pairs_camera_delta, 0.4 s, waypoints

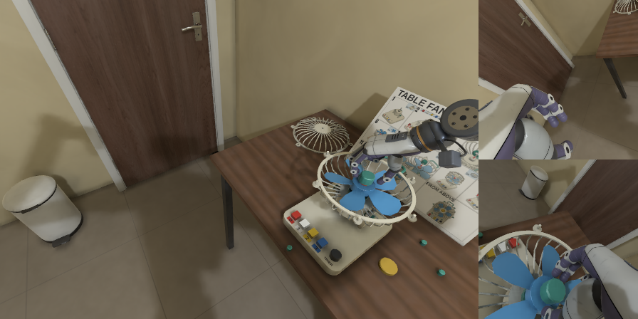R 328 41 598, 0 72 69, -85 -37 39, 43, tips 15 18 124, 23 75 125, 6 76 125, -10 40 66, -21 39 59. L -403 -1 308, 1 72 69, -18 68 -71, 26, tips 15 -26 124, 24 -67 126, 6 -67 125, -10 -40 66, -22 -39 59. Base. Head 10 44. Camera 638, 0 -72 -69

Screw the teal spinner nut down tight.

R: position x=-1 y=+1 z=+2 rotation rx=+0.1 ry=-37.8 rz=-36.4 grip=+1 thumb thumb_x=+0 thumb_y=+0 thumb_z=+0 index index_x=+0 index_y=+0 index_z=+0 middle middle_x=+0 middle_y=+0 middle_z=+0 ring ring_x=+0 ring_y=+0 ring_z=+0 little little_x=+0 little_y=+0 little_z=-1 | L: position x=+0 y=+0 z=+0 grip=+1 thumb thumb_x=+0 thumb_y=+0 thumb_z=+0 middle middle_x=+0 middle_y=+0 middle_z=+0 ring ring_x=+0 ring_y=+0 ring_z=+0 little little_x=+0 little_y=+0 little_z=+0 | base forward=+0 left=+0 turn_left=+0.0
